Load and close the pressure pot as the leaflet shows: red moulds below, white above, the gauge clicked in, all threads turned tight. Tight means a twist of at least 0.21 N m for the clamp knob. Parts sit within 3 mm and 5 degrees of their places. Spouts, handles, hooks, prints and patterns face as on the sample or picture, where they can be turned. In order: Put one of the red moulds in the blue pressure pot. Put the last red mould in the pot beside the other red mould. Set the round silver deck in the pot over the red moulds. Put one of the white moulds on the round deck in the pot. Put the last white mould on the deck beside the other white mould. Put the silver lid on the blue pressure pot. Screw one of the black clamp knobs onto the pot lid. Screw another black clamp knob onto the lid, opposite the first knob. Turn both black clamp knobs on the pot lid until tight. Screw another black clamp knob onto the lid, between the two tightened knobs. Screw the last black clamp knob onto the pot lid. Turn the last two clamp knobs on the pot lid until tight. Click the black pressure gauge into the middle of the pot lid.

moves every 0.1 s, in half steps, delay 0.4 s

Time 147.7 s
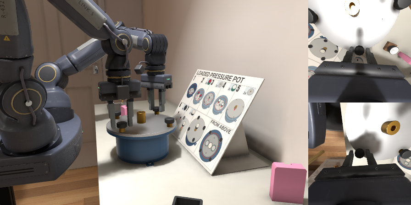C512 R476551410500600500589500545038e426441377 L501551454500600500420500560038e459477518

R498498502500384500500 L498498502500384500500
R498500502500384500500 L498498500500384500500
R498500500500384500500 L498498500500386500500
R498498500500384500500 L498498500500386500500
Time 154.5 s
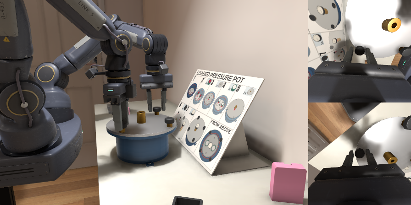C512 R476551410500600500514500599038e426441376 L501551454500600500405500470038e456472515

R498500500498384500500 L498500500500384500500
R498500500498382500500 L498498500500382500500
R498498502500384500500 L498498500500384498500e486482479
R498498502500384500500 L498498502500384500500
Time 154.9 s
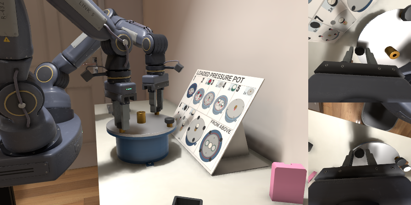C512 R476551410500600500437500578038e427442375 L501551454500600500458500409038e454467510

R498498502500384500500 L498500502500386500500
R498500500500384500500 L500498502500384500500
R498498500500384500500 L498498500500384498500
R498498502500382500500 L498498500498382498500
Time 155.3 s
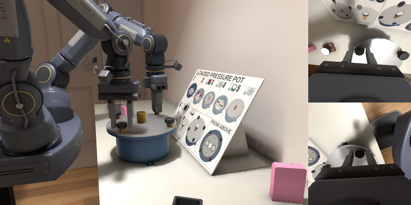C512 R476551410500600500400500506038e427442374 L501551454500600500539500408038e451462505

R498498502500384500500 L496498501498384500500e486488477
R498500502500384500500 L498498502500384500500
R498500500500382500500 L500498502500384500500
R498498500500392498482 L498498500500392500482
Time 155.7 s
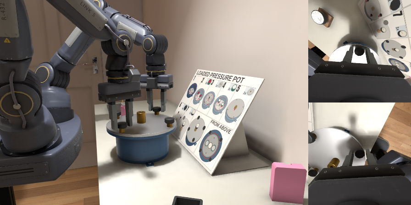C512 R476551410500600500429500429038e428442374 L501551454500600500595500467038e447459499

R498498500500432498500 L498498502500432500500
R498498502500484500500 L498498500500484500500
R498498502500542500500 L500500502500544500500
R500498502500584500500 L498500502500586500500e514510530
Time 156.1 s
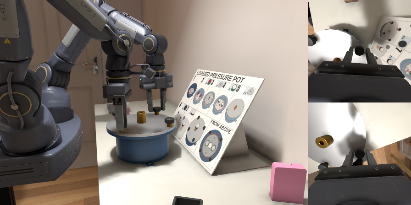C512 R476551410500600500504500400038e428442373 L501551454500600500588500548038e444456493

R500498502500608500500 L498500502500606500500
R500498502500616500500e498496510 L498500502500614500500
R498498502500616500500 L498500502500616500500
R498498502500616500500 L498500502500616500500
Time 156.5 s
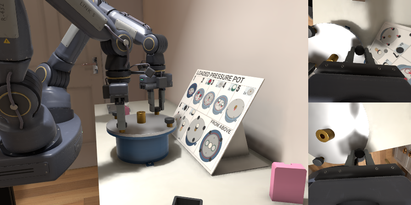C512 R476551410500600500503500400029e428442373 L501551454500600500589500547029e443455492

R498498502500618500500 L498500502500616500500
R498498502500614500500 L500500502500614500500e518520532
R498498502500614500500 L500500502500616500500
R498498502500618500500 L500500502500618500500
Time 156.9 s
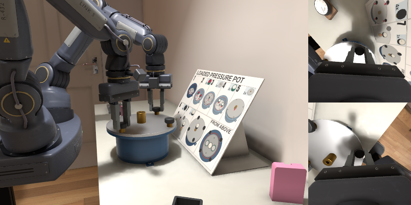C512 R476551410500600500429500430029e427442374 L501551454500600500594500466029e447458498

R498498502500618500500 L500500502500618500500
R498498502500618500500 L500500502500618500500
R498498502500618500500 L500500502500618500500e519526526
R498498502500618500500 L500500502500618500500
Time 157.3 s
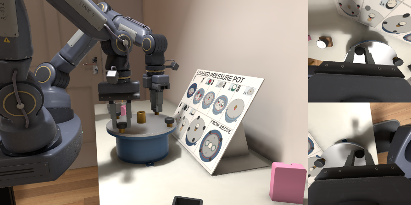C512 R476551410500600500400500505029e427442375 L501551454500600500539500408029e450461504

R498498502500618500500 L500500500500616500500
R498498502500618500500 L500500500500618500500
R498498502500616500500 L500500500500616500500e518528522
R498498502500618500500 L500500500500616500500
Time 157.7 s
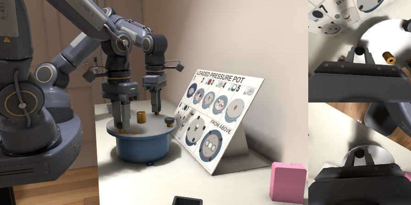C512 R476551410500600500436500577029e427442375 L501551454500600500458500409029e453465509

R498498502500618500500 L498500500500618500500
R498498502500614500500 L498500500500614500500
R498498502500618500500 L498500500500618500500e515532517
R498498502500618500500 L498500500500618500500
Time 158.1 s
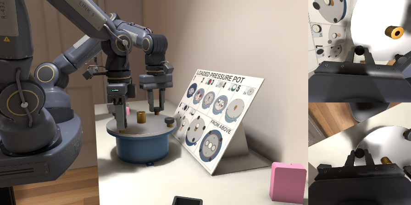C512 R476551410500600500516500599029e427441376 L501551454500600500404500471029e456470514

R498498502500616500500 L498500500500616500500
R498498502500616500500e499494514 L498500500500616500500
R498498502500618500500 L498500500500618500500
R498498502500616500500 L498500500500616500500e514532511
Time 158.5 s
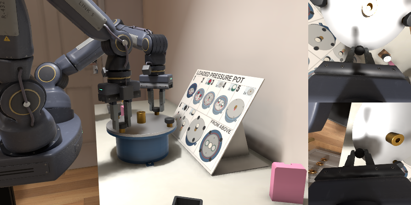C512 R476551410500600500584500555029e427441377 L501551454500600500414500551029e459476517

R498498502500616500500 L498500502500614500500
R498498502500610500500 L498500502500610500500
R500498502500568500500 L498500502500570500500
R500498502500530500500
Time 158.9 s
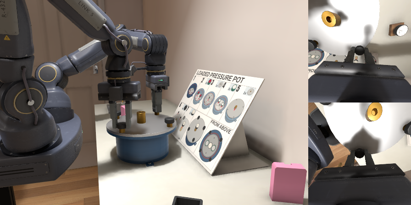C512 R476551410500600500597500475029e426440379 L501551454500600500480500598029e461481520

L498500502500508500500
hold
R498498502500502498518 L498500502500504500518
hold
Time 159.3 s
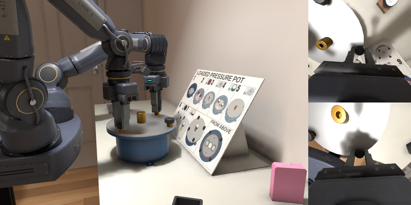C512 R476551410500600500565500424029e426440380 L501551454500600500539500592029e463485522

hold
hold
hold
hold
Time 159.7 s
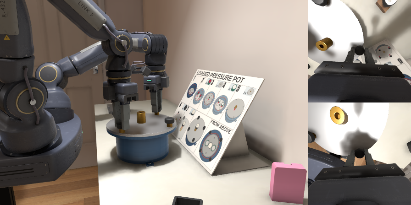C512 R476551410500600500564500423029e426440380 L501551454500600500540500592029e463486522

hold
hold
hold
R498488500 L498498500500462500500e500498498
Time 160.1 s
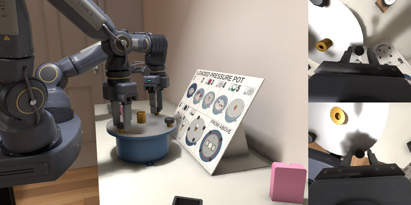C512 R476551410500600500563500423047e425440380 L501551454500600500541500591047e463486522

R498472498500498500500 L498498500500424500500
R497450493500490500500 L498498502500406500500
R497436483500482500500 L498498502500406500500
R496438458500472500500 L498498500500406500500e494482491
R495454436500464500500 L498498500500406500500
R494472419500460500500 L498500500500406500500
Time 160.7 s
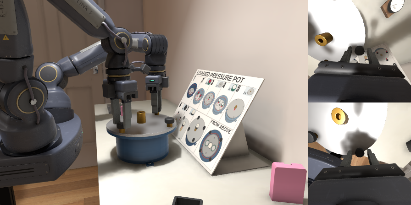C512 R476549410500600500564500423047e424440378 L501551454500600500517500599047e463485522

R494484413498460500500 L498498502500412500512
R494492411498460500500 L498488500500442500500e493488494
R495496413498460502500 L498476502
R495498415498460502500e474520470 L498462502500492500500
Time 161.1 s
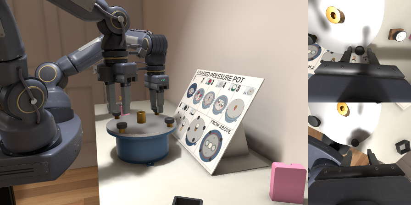C512 R475537402501600501577500436047e415443365 L501551454500600500451500587047e461480520

R494500421498460500500e476520468 L495452505500490500500
R496500442500460500500e483516476 L487456516500478500500
R498498463500462500500 L478468528500468500500
R499498485498476500500 L470486539500464500500
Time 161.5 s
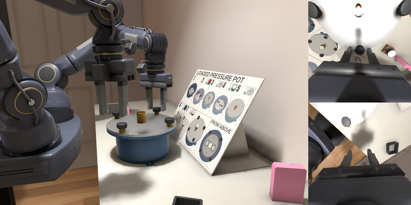C512 R475535383500600500592500461047e406448357 L501549454500600500420500560047e459477518

R496498497498492500500 L467502540500464500500
R498498502 L467512542500464500500
L467518542500464500500
L467520540500464500500
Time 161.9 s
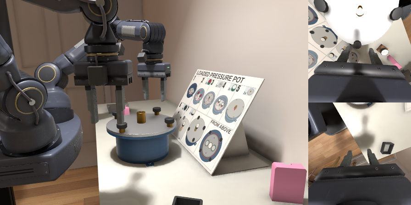C512 R474536370500600501599500489047e402452351 L499541457500600500412500547059e455472520

L468522538500464500500
L470522539500464500500
L470524539500464500500e472490525
L470524539500464500500
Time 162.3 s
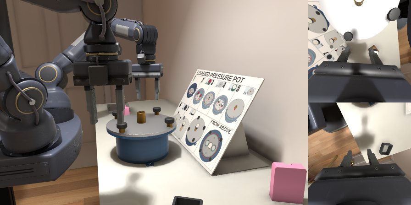C512 R474535370500600500600500492047e402452351 L493543465500600500403500522059e447467527

L467524540500464500500
L468522538500464502500
L470524539500462500500
L470524539500462500500
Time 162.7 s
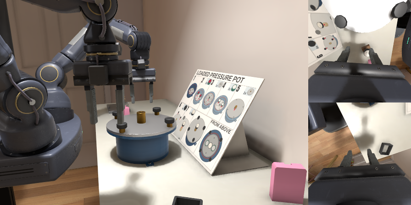C512 R474535370500600500600500492047e402452351 L487548473501600500400501496059e441464531

L470522537500464500500
L475518530500464500500
L481514521500466500500
L489506512500480500500
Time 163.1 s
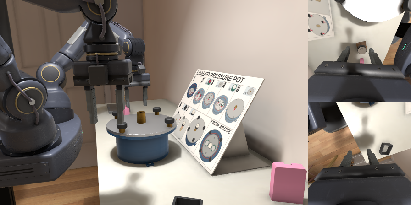C512 R474535370500600500600500492047e402452351 L480553481500600500405500470059e435461535

hold
hold
L498498500500500500500
hold
